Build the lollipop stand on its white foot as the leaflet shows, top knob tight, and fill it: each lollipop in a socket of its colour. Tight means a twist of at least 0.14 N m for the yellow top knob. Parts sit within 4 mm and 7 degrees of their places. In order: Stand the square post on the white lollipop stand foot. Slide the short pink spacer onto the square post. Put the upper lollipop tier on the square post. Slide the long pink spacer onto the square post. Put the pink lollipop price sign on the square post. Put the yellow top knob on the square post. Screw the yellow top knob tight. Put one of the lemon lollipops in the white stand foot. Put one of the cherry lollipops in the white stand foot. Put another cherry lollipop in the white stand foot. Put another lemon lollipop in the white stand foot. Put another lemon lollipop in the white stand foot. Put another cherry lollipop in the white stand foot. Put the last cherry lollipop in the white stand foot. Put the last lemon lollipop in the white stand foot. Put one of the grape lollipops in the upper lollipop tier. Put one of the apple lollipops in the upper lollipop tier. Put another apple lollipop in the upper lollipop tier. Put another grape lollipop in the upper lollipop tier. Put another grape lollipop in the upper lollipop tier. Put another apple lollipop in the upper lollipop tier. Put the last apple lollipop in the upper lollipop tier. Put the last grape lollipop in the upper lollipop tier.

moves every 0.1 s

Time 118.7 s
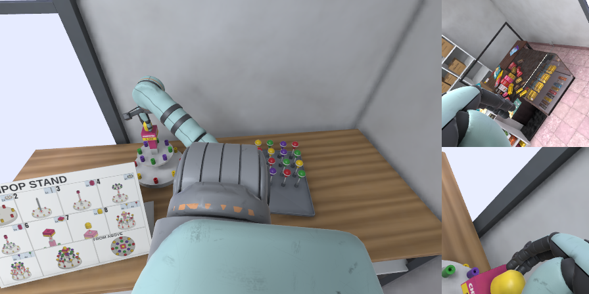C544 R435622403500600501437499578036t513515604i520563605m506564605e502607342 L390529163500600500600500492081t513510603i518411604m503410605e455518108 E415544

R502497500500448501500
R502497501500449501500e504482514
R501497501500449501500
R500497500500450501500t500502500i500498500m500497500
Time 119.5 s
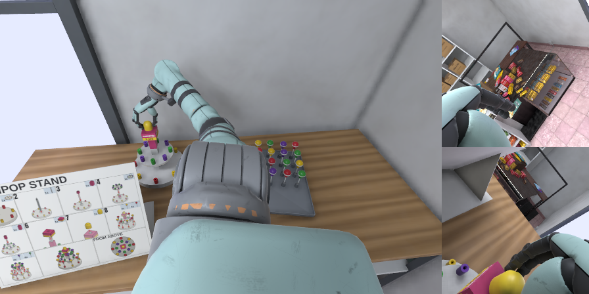C544 R436622403498600501404498473026t513519604i520558605m506558606e499590353 L390529163500600500600500492081t513510603i518411604m503410605e455518108 E415544

Rt500498500i500496500m500499500
Ri500495500m500501500
Rt500503500i500499500m500497499
Rt501511498i500498499m499495498
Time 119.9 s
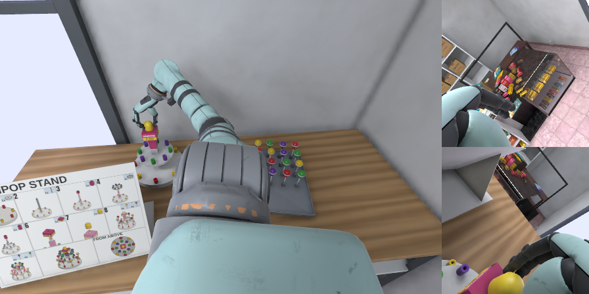C544 R436622403498600501404499473025t513518604i520556606m506557605e499590353 L390529163500600500600500492081t513510603i518411604m503410605e455518108 E415544

Rt501513498m499494498
Rt501509498m500496499
Rt500509498i499496499m500495498
R501497499500502500500
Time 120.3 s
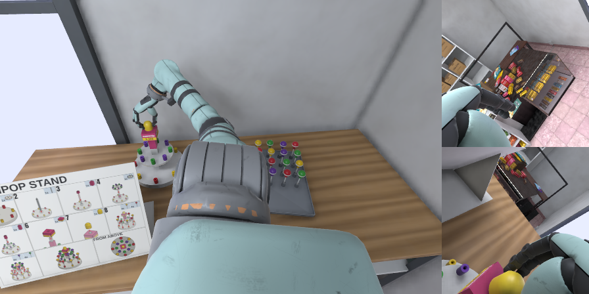C544 R436622403498600501403499474024t513520604i520556605m505557605e499590353 L390529163500600500600500492081t513510603i518411604m503410605e455518108 E415544

R501497499500511500500m500494498e505509495
R501498499500522500500
R501498499499536500500t501510498
R501498498499547501500e523520486
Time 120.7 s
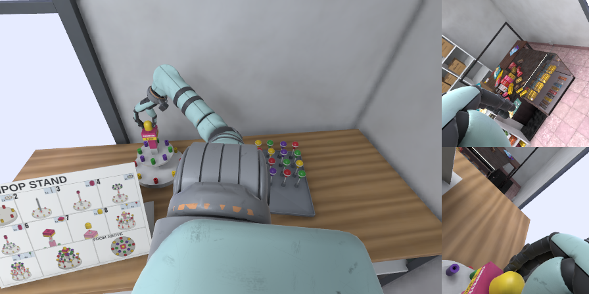C544 R436622403499600500401499516023t512520604i520556605m506557605e504596350 L390529163500600500600500492081t513510603i518411604m503410605e455518108 E415544

R501498498500551501500t502512497i499495499m499493498
R501498498500552501500t502513497e505517486
R501498499499552501500
R500498499499552501500
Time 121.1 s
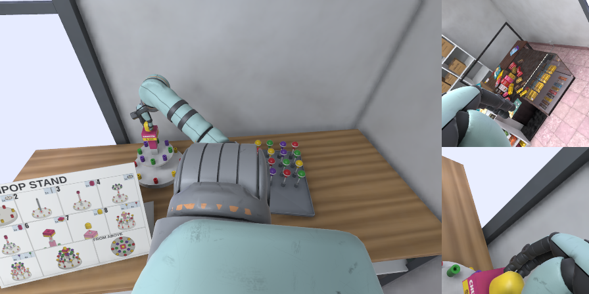C544 R436622403498600500442499581023t513521604i520556605m505557605e507603344 L390529163500600500600500492081t513510603i518411604m503410605e455518108 E415544

R500498499499552500500e466516487
R500498499499552500500
R500498499500552500500
R501498499499553499500
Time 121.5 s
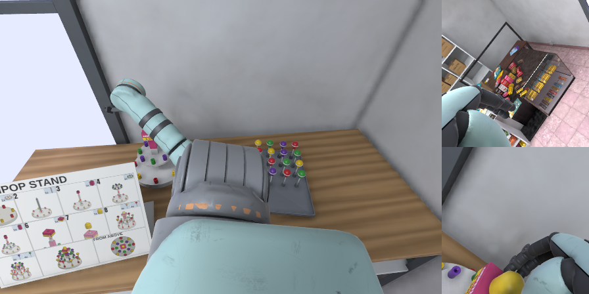C544 R436622403497600501517500599023t513521604i520556605m505557605e490609338 L390529163500600500600500492081t513510603i518411604m503410605e455518108 E415544

R501498499499553499500
R500497498499552499500
R500497498498552499500e442470493
R501498498498550499500
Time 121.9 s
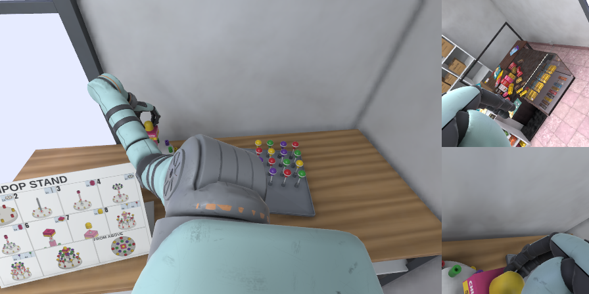C544 R436622403497600501582502556023t513521604i520556605m505557605e463602332 L391529163500600500600500492081t513510603i518411604m503410605e456518108 E415544

R501498498499541499500
R500497498499529499500t501509498i500496499m500494498e472466503
R500497498499515499500t500503500i500499500m500498500
Rt500499500i500501500m500501500
